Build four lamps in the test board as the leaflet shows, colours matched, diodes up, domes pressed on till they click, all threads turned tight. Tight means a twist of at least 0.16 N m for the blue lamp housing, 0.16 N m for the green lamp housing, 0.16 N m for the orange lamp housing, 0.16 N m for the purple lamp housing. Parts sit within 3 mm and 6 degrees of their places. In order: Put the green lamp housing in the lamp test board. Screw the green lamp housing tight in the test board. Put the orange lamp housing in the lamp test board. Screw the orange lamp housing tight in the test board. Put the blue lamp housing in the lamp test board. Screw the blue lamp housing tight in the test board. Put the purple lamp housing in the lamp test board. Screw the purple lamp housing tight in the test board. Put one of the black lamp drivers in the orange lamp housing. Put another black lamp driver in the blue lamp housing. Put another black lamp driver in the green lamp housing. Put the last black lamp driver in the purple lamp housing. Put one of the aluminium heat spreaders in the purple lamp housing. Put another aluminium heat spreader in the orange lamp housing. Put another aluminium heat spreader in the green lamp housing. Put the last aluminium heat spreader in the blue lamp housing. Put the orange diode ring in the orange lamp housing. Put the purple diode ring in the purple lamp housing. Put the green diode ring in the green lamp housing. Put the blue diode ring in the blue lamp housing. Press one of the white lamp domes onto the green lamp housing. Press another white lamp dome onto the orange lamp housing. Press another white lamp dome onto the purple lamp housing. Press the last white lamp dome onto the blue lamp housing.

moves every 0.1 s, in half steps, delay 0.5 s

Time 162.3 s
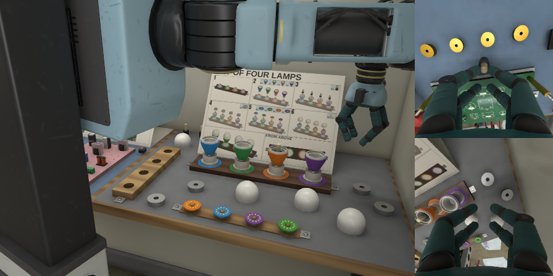C522 R593576438500600500571500429020t519482631i519518631m481518631r481482631e574511364 L347607515500600500587500450009t519513631i519488632m481490631r481512631e341513449

Lt500495498i500507497m500506496r500494497
Lt500490496i500514494m500513493r500488493
Lt500488495i500518492m500517491r500483491
hold
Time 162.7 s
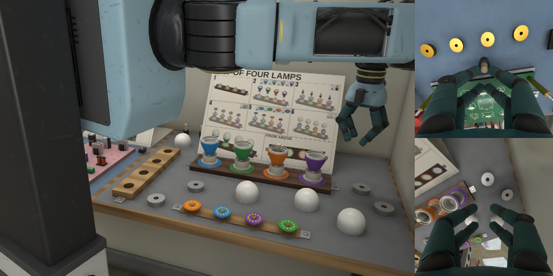C522 R593576438500600500571500429020t519482631i519518631m481518631r481482631e574511364 L347607515500600500587500450011t519514631i519487631m481494631r481509631e341513449

hold
L500472498
L506446497
L533426490
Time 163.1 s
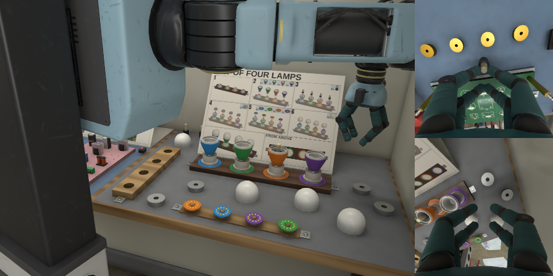C522 R593576438500600500571500429020t519482631i519518631m481518631r481482631e574511364 L347607515500600500587500450006t519512630i519489630m481496630r481507630e341513449

L566424481e497486472
L600440473e498492482
L620462469e499494492
L633478466e501500510
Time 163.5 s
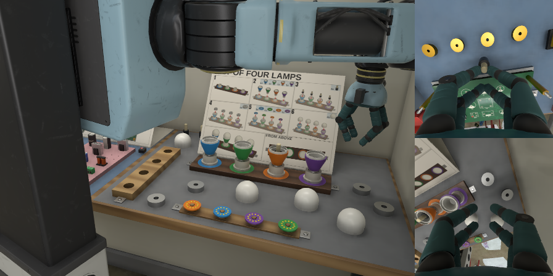C522 R593576438500600500571500429020t519482631i519518631m481518631r481482631e574511364 L347603515500600500587500450006t519512630i519489630m481496630r481507630e340512447

L637484465
L637484465
L637484463
L637486463e511510564
